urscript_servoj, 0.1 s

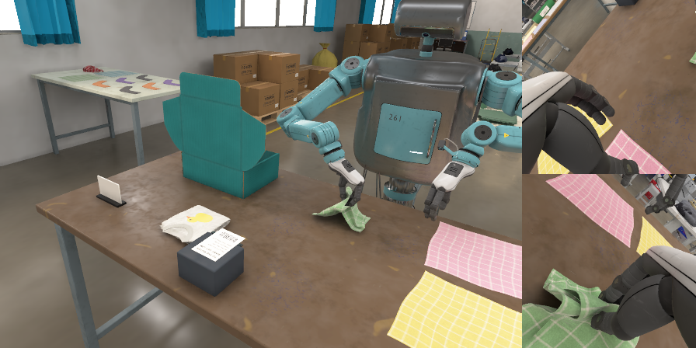R joints 53 32 -56 101 71 -68 -26, 456 -65 870, 0 1 -100, 20 98 1, 0, tips 14 35 125, 22 48 125, 4 50 125. L joints 75 56 -82 130 41 -71 64, 448 176 922, -1 0 -100, -97 26 0, 60, tips 15 -10 124, 21 -84 125, 4 -84 125. Torso joints 301. Base. Camera 1413 230 1395, -76 -50 -42, -56 83 3
servoj([0.9294, 0.5649, -0.9822, 1.7694, 1.2362, -1.1800, -0.4511]) # right
rq_move(255) # right
set_thumb([0.014, 0.035, 0.125]) # right
set_index([0.022, 0.048, 0.125]) # right
set_middle([0.004, 0.050, 0.125]) # right
servoj([1.3029, 0.9859, -1.4329, 2.2684, 0.7154, -1.2308, 1.1092]) # left
rq_move(96) # left
set_thumb([0.015, -0.010, 0.124]) # left
set_index([0.021, -0.084, 0.125]) # left
set_middle([0.004, -0.084, 0.125]) # left
set_torso([0.301])
set_base([0.000, 0.000, 0.0000])

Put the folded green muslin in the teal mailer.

servoj([0.9732, 0.6070, -0.9656, 1.8288, 1.3049, -1.2146, -0.4374]) # right
set_thumb([0.017, 0.054, 0.118]) # right
set_index([0.019, 0.037, 0.120]) # right
set_middle([0.004, 0.044, 0.122]) # right
servoj([1.3038, 0.9855, -1.4325, 2.2695, 0.7159, -1.2327, 1.1097]) # left
set_thumb([0.015, -0.009, 0.124]) # left
set_middle([0.004, -0.085, 0.125]) # left
